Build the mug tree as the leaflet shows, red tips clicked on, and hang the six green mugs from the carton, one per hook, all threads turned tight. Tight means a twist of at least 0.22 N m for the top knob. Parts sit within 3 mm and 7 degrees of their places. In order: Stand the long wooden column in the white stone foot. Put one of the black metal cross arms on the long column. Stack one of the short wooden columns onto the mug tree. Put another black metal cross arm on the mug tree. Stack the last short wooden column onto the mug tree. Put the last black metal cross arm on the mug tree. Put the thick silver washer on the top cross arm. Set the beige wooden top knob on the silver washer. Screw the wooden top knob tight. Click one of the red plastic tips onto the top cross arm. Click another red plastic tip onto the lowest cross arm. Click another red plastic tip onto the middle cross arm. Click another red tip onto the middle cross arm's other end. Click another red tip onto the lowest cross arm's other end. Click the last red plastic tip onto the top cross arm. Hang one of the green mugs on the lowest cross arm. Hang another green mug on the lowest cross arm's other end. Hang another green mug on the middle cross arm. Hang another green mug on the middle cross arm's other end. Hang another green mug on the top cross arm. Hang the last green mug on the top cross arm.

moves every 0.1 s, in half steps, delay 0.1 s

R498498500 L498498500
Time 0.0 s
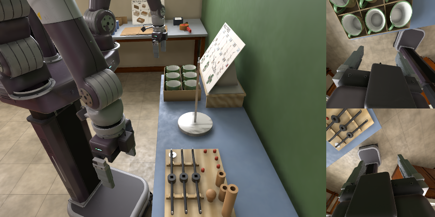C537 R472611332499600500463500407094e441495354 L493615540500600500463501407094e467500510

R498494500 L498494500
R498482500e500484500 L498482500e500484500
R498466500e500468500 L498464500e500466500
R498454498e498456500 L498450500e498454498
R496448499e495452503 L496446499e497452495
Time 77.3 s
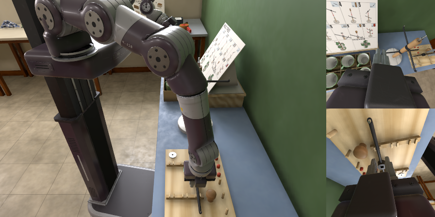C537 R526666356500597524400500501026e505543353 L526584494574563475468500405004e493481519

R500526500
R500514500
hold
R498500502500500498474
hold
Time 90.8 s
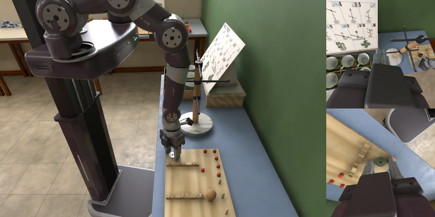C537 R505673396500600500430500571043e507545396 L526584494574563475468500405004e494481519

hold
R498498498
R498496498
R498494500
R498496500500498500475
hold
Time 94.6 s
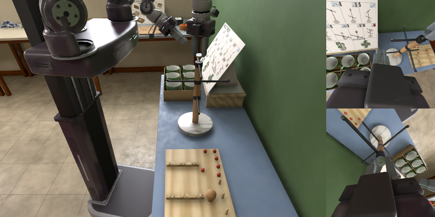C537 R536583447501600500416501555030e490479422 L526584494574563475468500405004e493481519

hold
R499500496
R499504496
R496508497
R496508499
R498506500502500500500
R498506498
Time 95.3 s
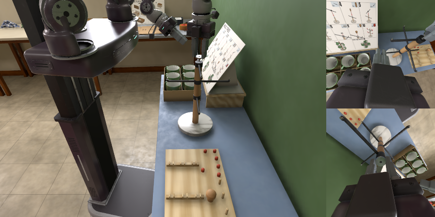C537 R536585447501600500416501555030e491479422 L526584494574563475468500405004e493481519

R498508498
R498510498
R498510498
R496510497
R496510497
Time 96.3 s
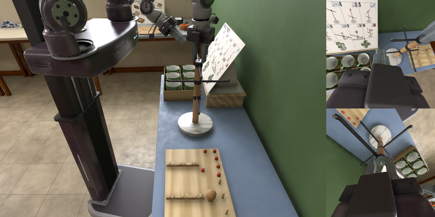C537 R536590447500600500416500555030e493482422 L526584494574563475468500405004e493481519

R498498498
hold
hold
hold
R498500498500500500513
hold
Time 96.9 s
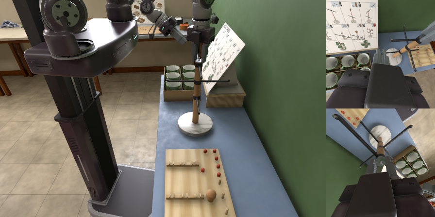C537 R536590447500600500416500555030e493482422 L526584494574563475468500405004e493481519

hold
hold
R498494500
R496478497
R497460493500496500507
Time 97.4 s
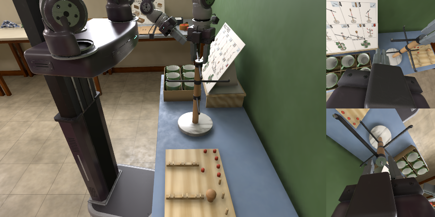C537 R536590447500600500416500555043e493482422 L526584494574563475468500405004e493481519

R505458477500486500500
R515466456502472502500
R530490427502460502500
R547512404502454500500
R551532392502452500500
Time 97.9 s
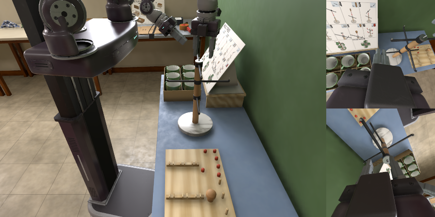C537 R540582438499600501407499538050e492478416 L526584494574563475468500405004e493481519

R548546389500454498500
R534560389498456498500
R517568389498456498500
R503572390500456500500
R490576392500456502500
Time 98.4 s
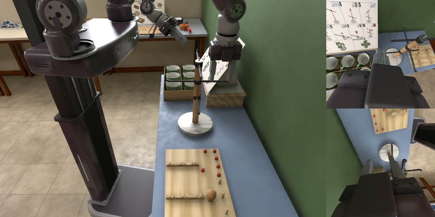C537 R550595410498600502400498496050e503487401 L526584494574563475468500405004e493481519

R484578392500458502500
R479580394500458500500
R475580397500458500500
R472580398500458500500
R470580400500458498500
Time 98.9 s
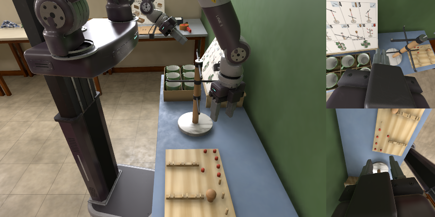C537 R547616382495600502409496458050e509501384 L526584494574563475468500405004e493481519

R470580398499458496500
R470582398499456496500
R472584402497456495500
R475584413497456493500
R478582428497458493500
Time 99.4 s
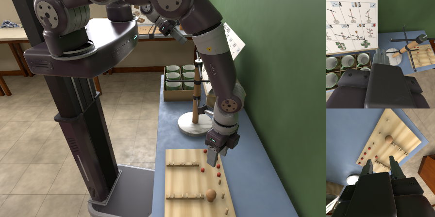C537 R540637356496600501433498426050e509519366 L526584494574563475468500405004e493481519

R487568456497474495500
R494550482497490495500
R496526497498498498500
hold
R500500502
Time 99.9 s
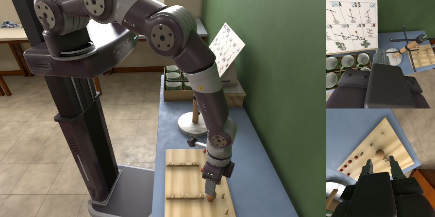C537 R537653346499600500449500414050e506534359 L526584494574563475468500405004e493481519

hold
R498502500
R498518502500500498500
R497536505
R497550505
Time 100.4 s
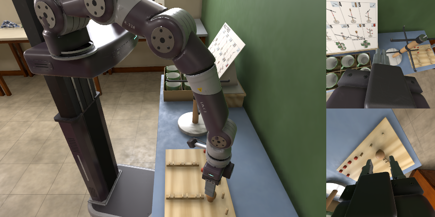C537 R537655346500600500449500414050e506536360 L526584494574563475468500405004e493481519

R498554502498498498500
R498548502
R498536500
R498518500
R498506500500500498468
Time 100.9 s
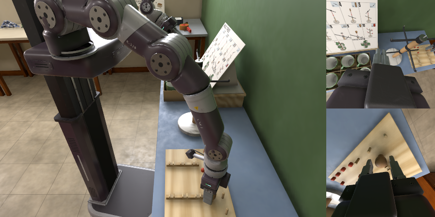C537 R536668347500600500450500413050e504549361 L526584494574563475468500405004e493481519

hold
hold
hold
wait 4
R500498502
hold
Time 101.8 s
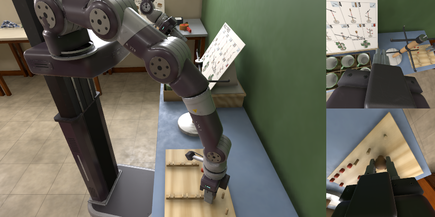C537 R536669347501600500450501413032e504550361 L526584494574563475468500405004e493481519

hold
hold
R498474502500498500500
R499450506500494502500
R501442515501478504500
R504444528503460505500
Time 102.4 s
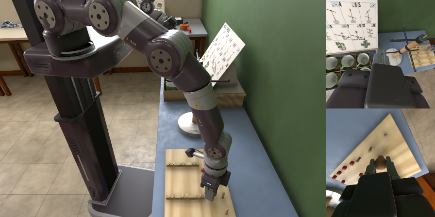C537 R537664347501600500452500413032e505545361 L526584494574563476468500405004e493481519

R507440542503442505500
R511432553505432507500
R514428562505428507500
R516426569505426505500
R515424573505424503500
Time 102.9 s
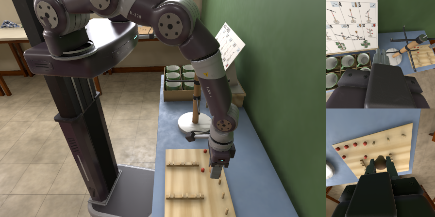C537 R539648358496600501501501400032e510529368 L526584494574563476468500405004e493481519

R515424573507424504500
R515424575507426504500
R515424577505426503500
R515422577506424501500
R514422579506424499500
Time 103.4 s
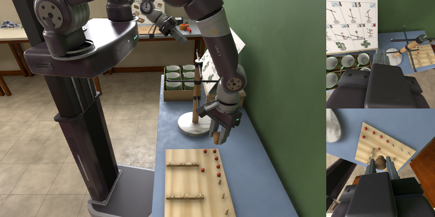C537 R544628378492600502563506423032e511511381 L526584494574563476468500405004e493481519

R512422578506426499500
R512422578504424499500
R510424578505426497500
R506426579505426497500
R502428580505426497500
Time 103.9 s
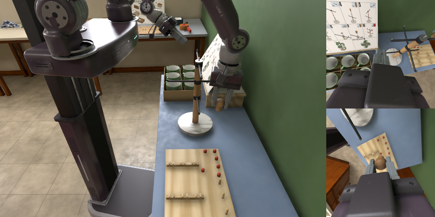C537 R548610396493600500596507474032e507497395 L526584494574563475468500405004e493481519

R497430581505426497500
R491430584503424496500
R483432582503424496500
R475436581504424499500
R471440580504426501500
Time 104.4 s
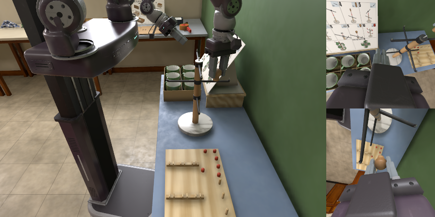C537 R547590420497600499588503547032e500484408 L526584494574563475468500405004e493481519

R467446577502426498500
R466452575502426498500
R465462568502426498500
R467472559502430498500
R474486544502442498500
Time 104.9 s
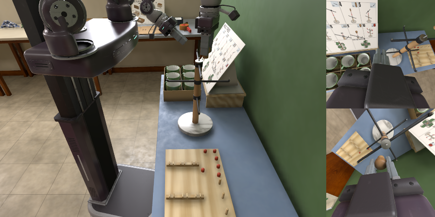C537 R540577440499600499539502592032e490477417 L526584494574563475468500405004e493481519

R481498531502456500500
R490514518502474500500
R494522507
R496518501
hold
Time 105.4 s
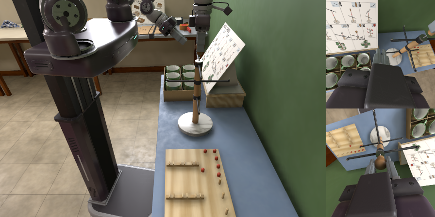C537 R536578447499600499506501600032e489477421 L526584494574563475468500405004e493481519

hold
hold
hold
R498498498500498500500
R499498496
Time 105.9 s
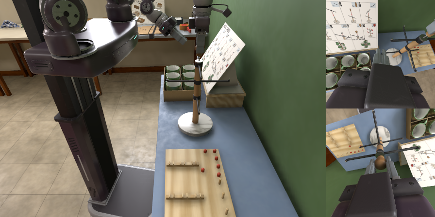C537 R536579448499600500506500600032e489477421 L526584494574563475468500405004e493481519

hold
R496498497
hold
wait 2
R496500497
R497502495
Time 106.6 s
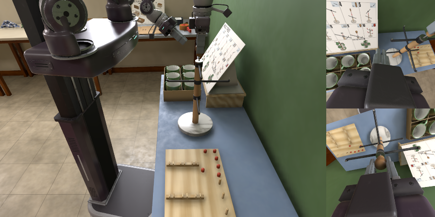C537 R536579447499600500505500600032e489477421 L526584494574563475468500405004e493481519

R499504496
R498508498
R496508497
R496506497
R498504500
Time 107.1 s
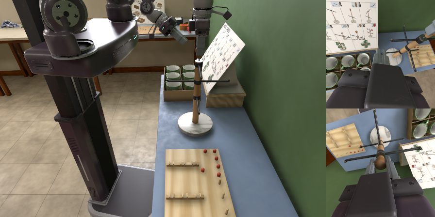C537 R536581447499600500505501600032e490478421 L526584494574563475468500405004e493481519

R498502500
hold
R496500497
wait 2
R496504497
R496510499500508498500
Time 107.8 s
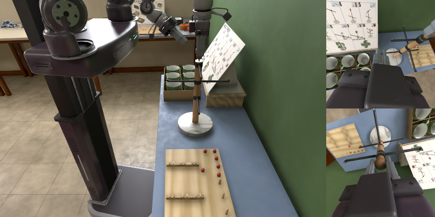C537 R536582447499600500505500600032e490479421 L526584494574563475468500405004e493481519

R498508500500546498500
R498502498500588500500
R496498497500610500500
R496498497500614500500
R496498497500610500500
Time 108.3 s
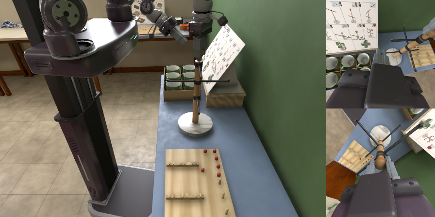C537 R536584447500600499564501577032e490480421 L526584494574563475468500405004e493481519

R496498497500612500500
R496498497498612500500
R496498499498612502500
R496498499500612502500
R496498499500612500500
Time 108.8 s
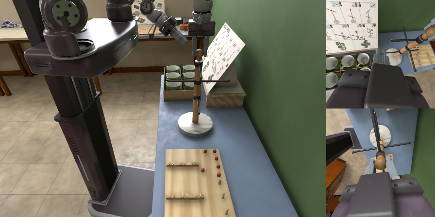C537 R536584447499600499599500485032e490480422 L526584494574563475468500405004e493481519

R496498499500612502500
R498498500500612502500
R498498500500612500500
R498498500500612500500
R498498500500612500500
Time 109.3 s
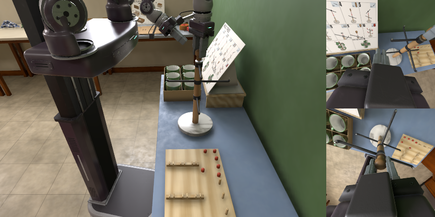C537 R535584447498600499538500408032e490480422 L526584494574563475468500405004e493481519

R498498500500612500500
R498498498498614500500
R498498498498614500500
R498498498498612500500
R498498498498612502500
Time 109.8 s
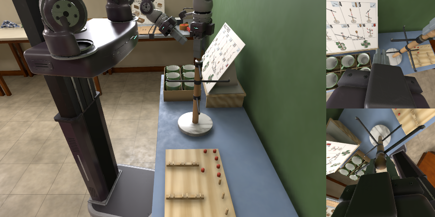C537 R536584447499600501440500420032e490480421 L526584494574563475468500405004e493481519

R498498498498612502500
R498498498498612502500
R498498498498612502500
R498498498500612502500
R498498498500614502500
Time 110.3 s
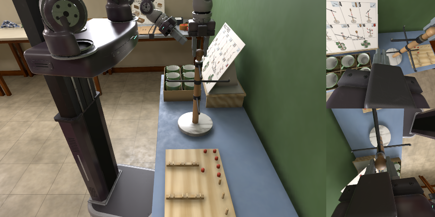C537 R536584447500600500401500510032e490480421 L526584494574563475468500405004e493481519

R498498498500600502512
R496498497500520502500
R496498497500434502500
R496500497500392500500
R496498499502382500500
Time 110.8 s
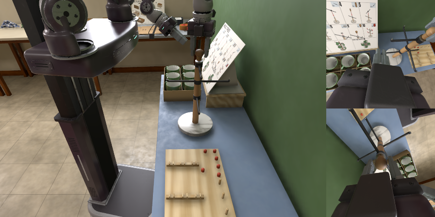C537 R536584447499600500404499528044e490480421 L526584494574563475468500405004e493481519

R496498499502382500500
R496498497502382500500
R496498497500382500500
R498498498500384500500
R498498498502384500500
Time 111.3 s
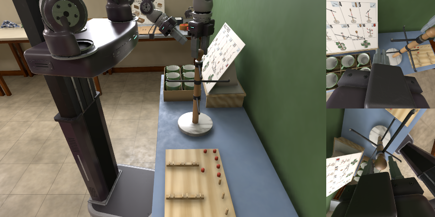C537 R536584447499600499430499428044e490480421 L526584494574563475468500405004e493481519

R496498497502382500500
R496498497500384500500
R496500499500384500500
R498500500502384500500
R498498498502382500500
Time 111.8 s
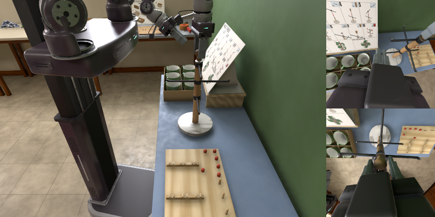C537 R536584447498600499529500404044e490480421 L526584494574563475468500405004e493481519

R498498498500384498500
R496498497500384498500
R496498499500384500500
R496498499500384500500
R498498500502384500500
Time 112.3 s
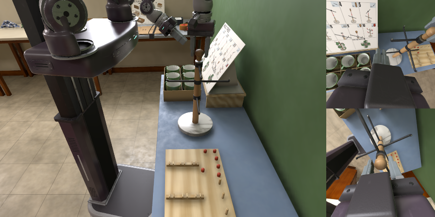C537 R536584447499600499598501480044e490480421 L526584494574563475468500405004e493481519

R498498498502382500500e504494501 Le498500500
R498498498500382498500
R496498497500382498500
R496498499502384500500
R498498500502384500500
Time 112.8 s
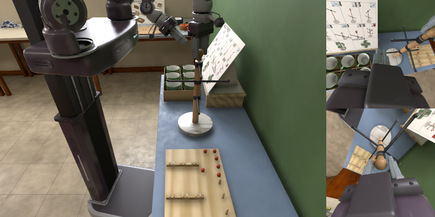C537 R536584447500600499564501577044e491479422 L526584494574563475468500405004e493481519

R498498498500384498500
R498498498500400498482
R496498497500478500500
R496498497500564500500
R496498497500610500500
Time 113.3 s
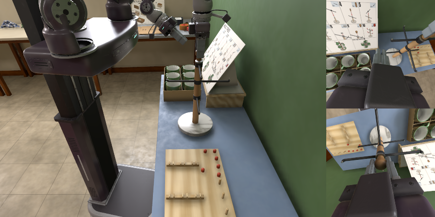C537 R536584447500600499508501600032e491479422 L526584494574563475468500405004e493481519

R496498497500618500500
R496498497500618500500
R496498497500616500490
R496498497498616500500
R496498499498616502500
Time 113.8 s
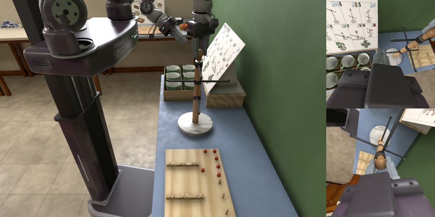C537 R536584447500600500591500541032e490479421 L526584494574563475468500405004e493481519

R498498500500618502500
R498498500500618500500
R498498500500618500500
R498498498500616500500
R498498498500618500500
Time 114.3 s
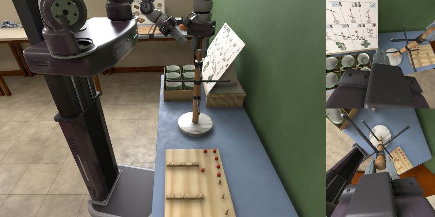C537 R536584447499600499586500448032e491480422 L526584494574563475468500405004e493481519

R498498498500618500500
R498498498500618500500
R498498498500616500500
R498498498500616500500
R498498498500616502500
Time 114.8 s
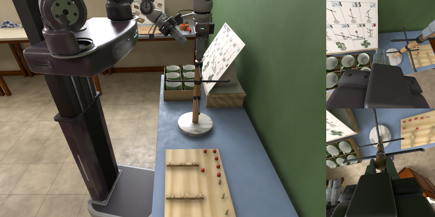C537 R536584447499600500485500401032e491480422 L526584494574563475468500405004e493481519

R498498498498618502500
R498498498498616500500
R498498498498616500500
R498498498498618502500
R498498498498616502500
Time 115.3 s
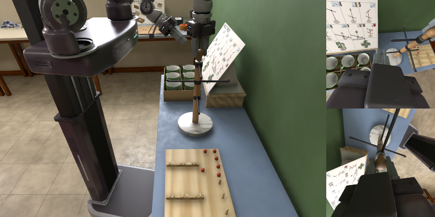C537 R536584447499600500406500467032e491480421 L526584494574563475468500405004e493481519

R498498498500616502500
R498498498500618502500
R496498497500610502500
R496498497500570502500
hold
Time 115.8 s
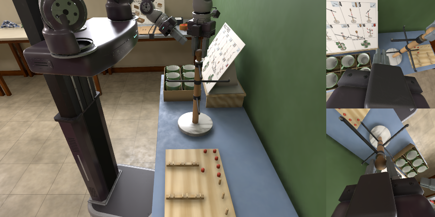C537 R536584447500600500422500562032e491480421 L526584494574563475468500405004e493481519

R496498497500504500500
hold
hold
R496498497502452500512
R496498497502404500500
R496498497500386500500
